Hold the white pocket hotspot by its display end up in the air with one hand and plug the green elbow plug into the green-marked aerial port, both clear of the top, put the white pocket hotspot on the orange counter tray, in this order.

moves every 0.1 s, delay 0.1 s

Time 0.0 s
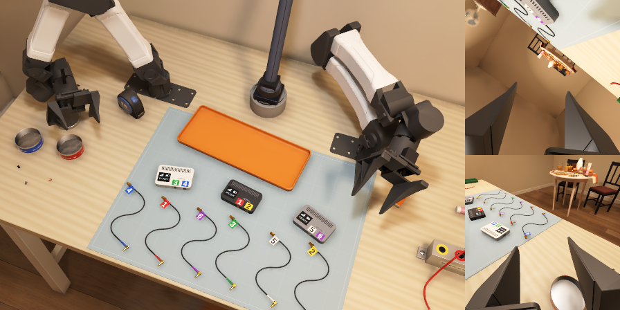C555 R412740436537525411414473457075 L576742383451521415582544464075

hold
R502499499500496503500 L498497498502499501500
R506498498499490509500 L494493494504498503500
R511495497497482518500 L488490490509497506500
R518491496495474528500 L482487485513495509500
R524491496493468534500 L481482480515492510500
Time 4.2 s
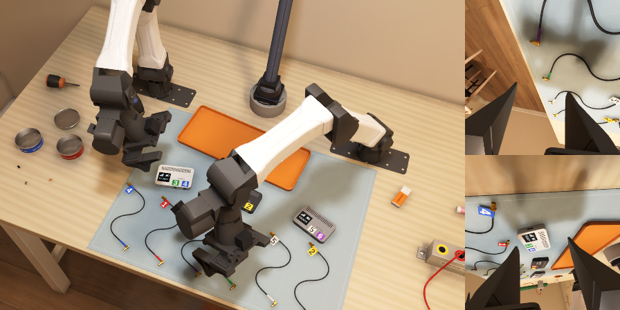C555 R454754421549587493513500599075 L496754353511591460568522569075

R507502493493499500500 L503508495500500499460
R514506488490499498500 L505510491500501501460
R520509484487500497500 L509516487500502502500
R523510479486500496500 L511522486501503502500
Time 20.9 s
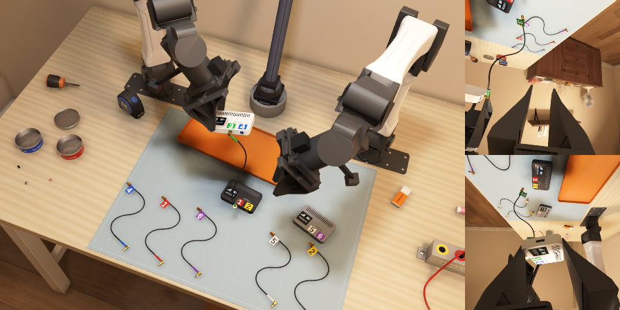C555 R498705416561572466528520594057 L524709373421561496500493400030

R498569551512525507500 L567504493508474482500
R495571535505522503500 L562505492509476483500
R495569521498518499500 L556508492509478483500
R495564511 L547508494509481485500
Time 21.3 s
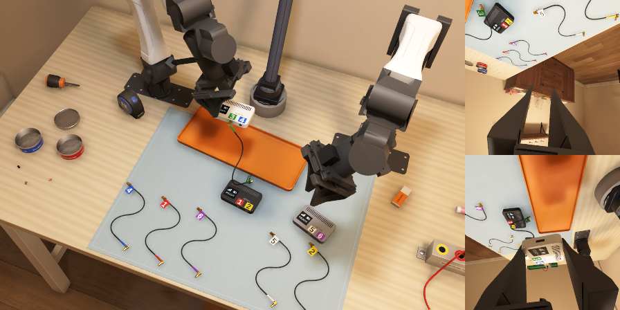C555 R498726439546585474541505591057 L541712369432572484522500402030

R497559504492509494500 L538508496508485488500
R499553499491505492500 L527508498507489490500
R501546495491501491500
R503537492492500491500
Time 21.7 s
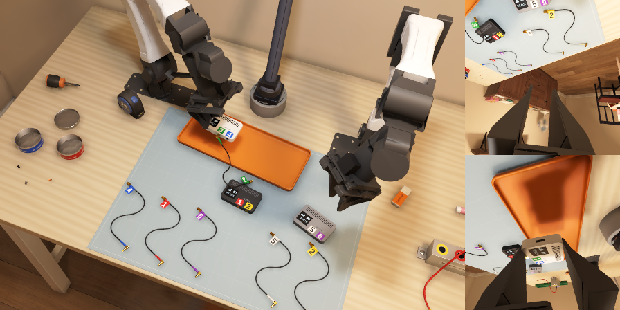C555 R493749447540587473549504587057 L552714367443579479536502407030

R505528490
R506522489494499493500
R506520491495498495500
R506516492497499496500
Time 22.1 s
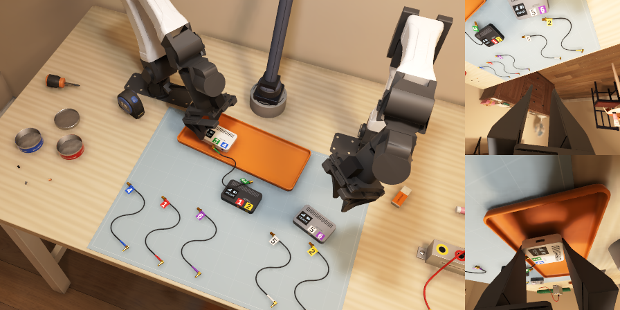C555 R490762448541586471551505586057 L553715367445581480538503407030

R503516494498500499500
R499515498
hold
hold
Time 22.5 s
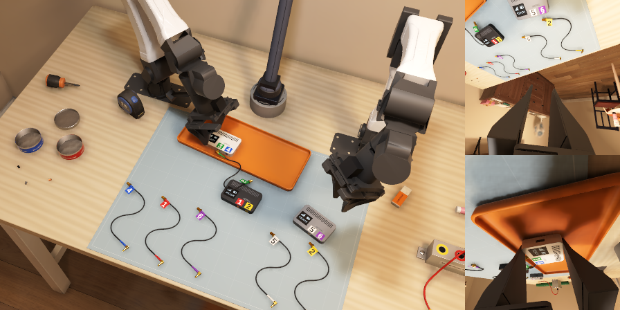C555 R493763446546583468550506586057 L553715368445581480538503407030

hold
R500500500500500500500
hold
hold
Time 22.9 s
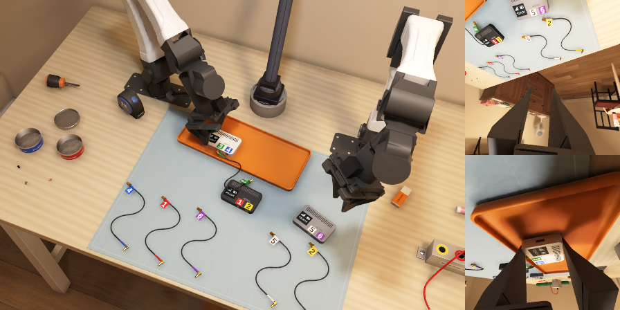C555 R493763446546583468550506586057 L553715367445581480538503408030

hold
R500500500
hold
hold
hold
R500500500500500500518
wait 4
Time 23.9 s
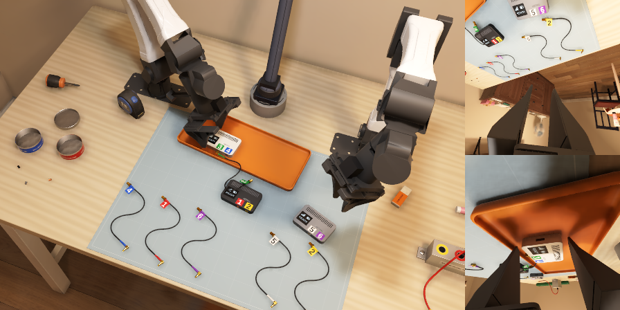C555 R493763446546583468550506586075 L553715367445581480538503408030

R499493500500500501500
R498483500499500499500
R496467502498499498500
R492449504497499497500
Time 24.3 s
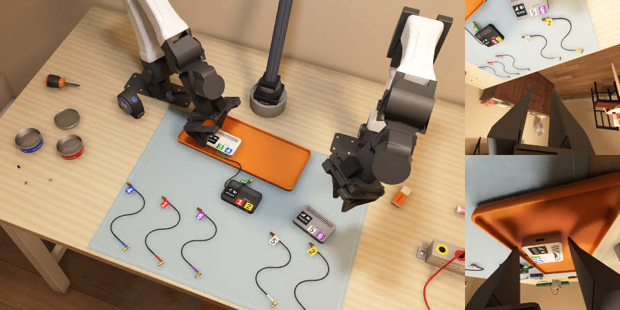C555 R493763446546583468550506586075 L553715367445581480538503408030

R489438508
R485437513
R481450518
R480465521
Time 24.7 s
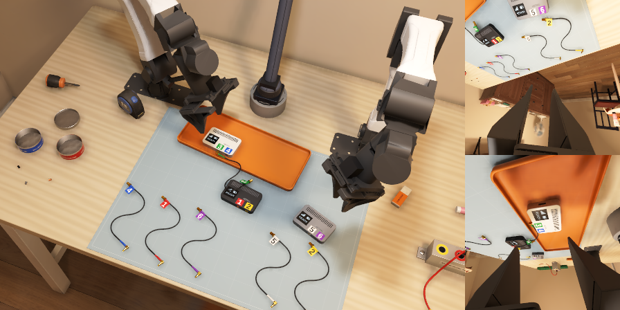C555 R492744445550577461551509585075 L553715367445581480538503408030

R482480520506498504500
R486490517
hold
hold
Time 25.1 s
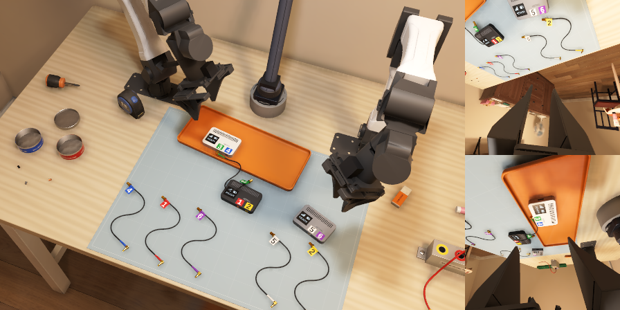C555 R489738448548580464551508586075 L553715367445581480538503408030

hold
R498493503
hold
hold
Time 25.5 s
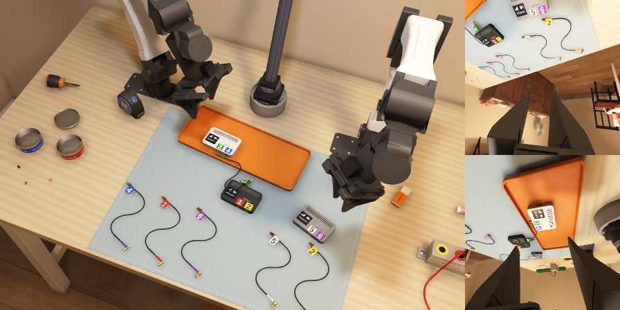C555 R488739450547581466550507586075 L553715367445581480538502408030

hold
hold
hold
hold
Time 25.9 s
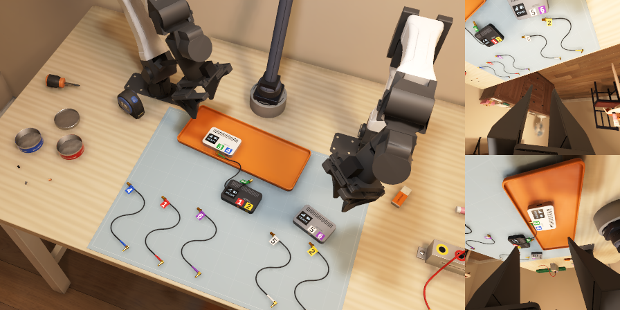C555 R488739450547581466550507586075 L553714367445581480538502408030

hold
hold
hold
hold
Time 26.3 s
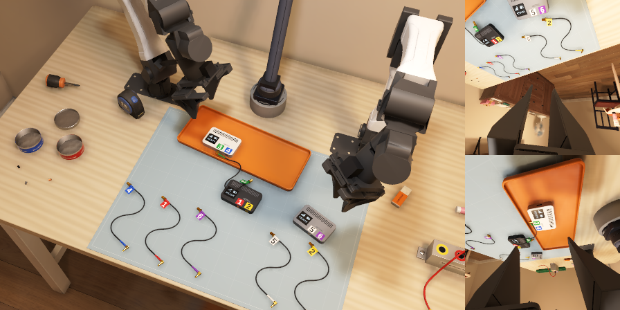C555 R488739450547581466550507586075 L553714367445581480538502408030

done
